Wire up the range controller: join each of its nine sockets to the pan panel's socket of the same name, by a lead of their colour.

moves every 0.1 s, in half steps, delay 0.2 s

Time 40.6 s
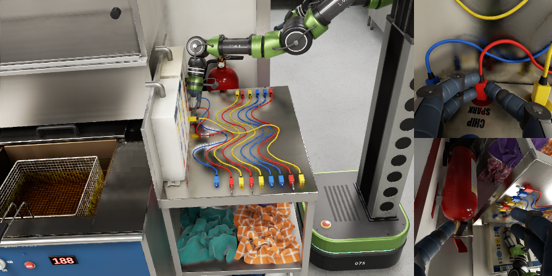C537 R558681656438573471543500410072t500455645i512544647m488544647e685638669 L469705578488597519485517403006t500510643i512488646m488486647e561634565

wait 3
L504500499500500500500t500479488i500519491m500521490
Lt500490495i500510496m500511495
Lt500504501i500499500m500500499
Lt500508502i500495500m500496499
Lt500509502i500494500
Lt500507502i500495501m500497500
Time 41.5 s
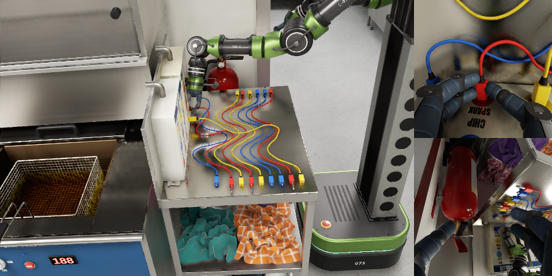C537 R558681657438573471543500410072t500455645i512544647m488544647e686638669 L469705578488597519485517403008t500511644i512487646m488486647e562635565

L503490500t500503501i500498501
L508476501t500499500
L520458504500506500500t500499500i500501500
L537444512498520501500
L554440525497538503500
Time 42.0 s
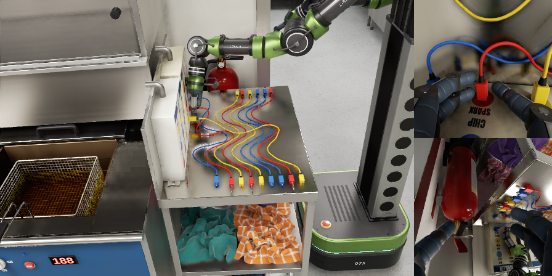C537 R558681656438573471543500410072t500455645i512544647m488544647e686638669 L470704578488597519485517403020t500520646i512482647m488482646e563636565

L567450537497558505500
L575464549495570507500
L575476559495578507500
L574482563495580507500
L571488566494582505500
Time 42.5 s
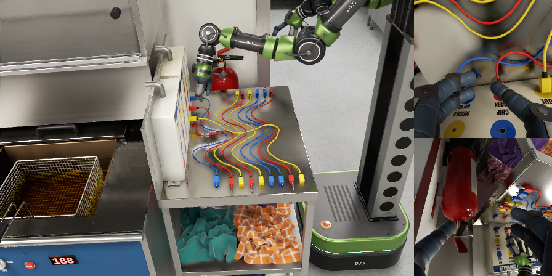C537 R558681657438573471543500410072t500455645i512544647m488544647e686638669 L480694583491598520459515410020t500519646i512482647m488482646e575645564

L572492567495582507500
L572496570495582507500
L572500570495580507500
L569506570495580507500
L566516567497576505500
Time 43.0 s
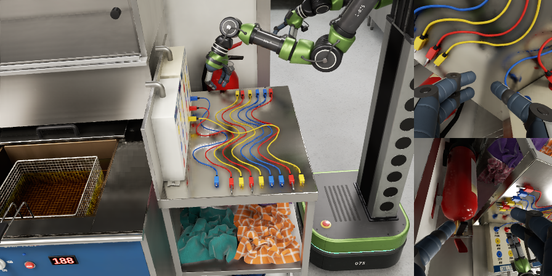C537 R558681657438573471543500410072t500455645i512544647m488544647e686638669 L496692598498598519414508450020t500519646i512482647m488482646e591653564

L560526562497570505500
L549534550498554504500
L535540533498534501500
L521536518
hold
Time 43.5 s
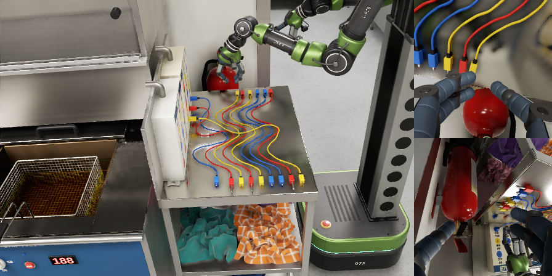C537 R558681657438573471543500410072t500455645i512544647m488544647e685638669 L507695610503599516400504493020t500519646i512482647m488482646e598656564

hold
hold
hold
hold
L517510501499504490500
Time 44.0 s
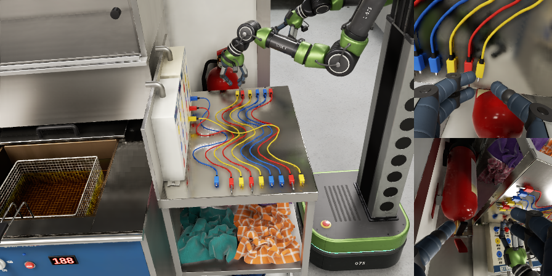C537 R558681657438573471543500410072t500455645i512544647m488544647e685638669 L509700612504599516400504500020t500519646i512482647m488482646e600657563

L532522504500508479500
L545534506499512469500
L546536507501514467500
L535534504500510476500
L520530501
L508522501500502494500
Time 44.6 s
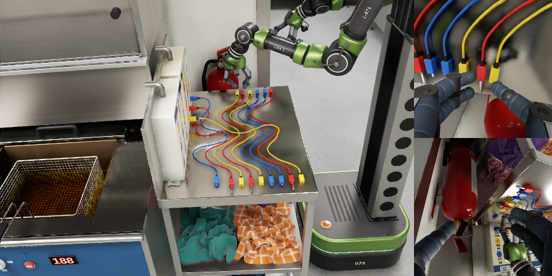C537 R558681657438573471543500410072t500455645i512544647m488544647e686638669 L515704613518597514402518505020t500519646i512482647m488482646e598656564

L503516500
L497508500
L492504499
L486502499
L486500499
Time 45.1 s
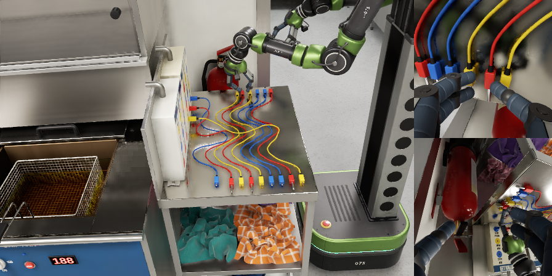C537 R558681657438573471543500410072t500455645i512544647m488544647e686638669 L517709613525596514403524508018t500517645i512482647m488482646e597655564

L492492499t500503500
L499484498t500504501
L500474497500500503500
L497468497499500508500t500501500
L485466495502500520500t500499500
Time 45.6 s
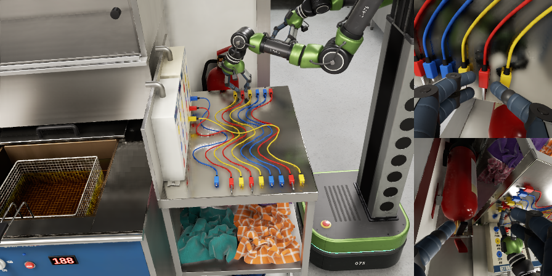C537 R558681657438573471543500410072t500455645i512544647m488544647e686638669 L515708613525596514403524508019t500519645i512482647m488482646e595655565

L473466494502500530500
L469474492502500533500
L473480494502500527500
L482490495502500517500
hold
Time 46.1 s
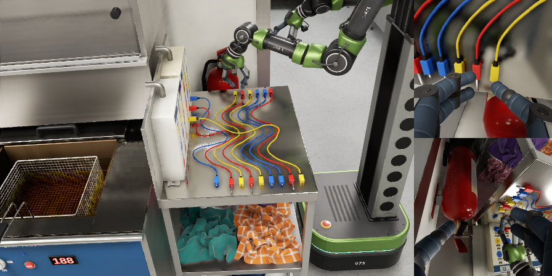C537 R558681657438573471543500410072t500455645i512544647m488544647e685638669 L511702613510598515401509508020t500519646i512482647m488482646e599656563

hold
hold
hold
L503518497500494500500
L506536498500490500500
L506552498500490500500
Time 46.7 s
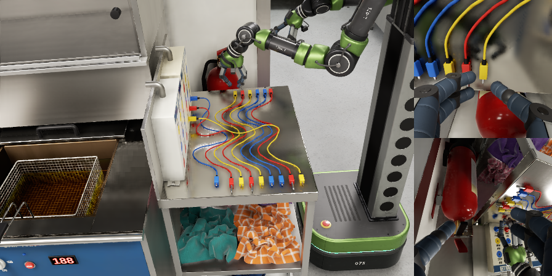C537 R558681657438573471543500410072t500455645i512544647m488544647e685638669 L509701612505599516400503508019t500519646i512482647m488482646e600657563

L504554499
L503546497
L503534497
L502520499
hold
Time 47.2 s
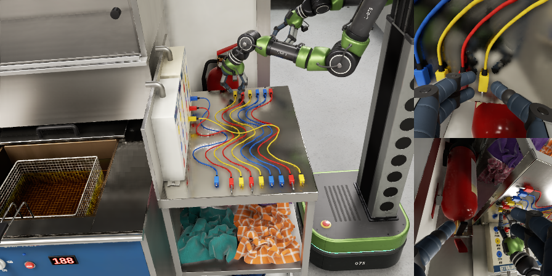C537 R558681657438573471543500410072t500455645i512544647m488544647e685638669 L509711612504599516400503503019t500519646i512483647m488482646e601657562

Lm500500501
hold
hold
Lt500495500i500505500m500506500
hold
Lt500494500i500505500m500506500
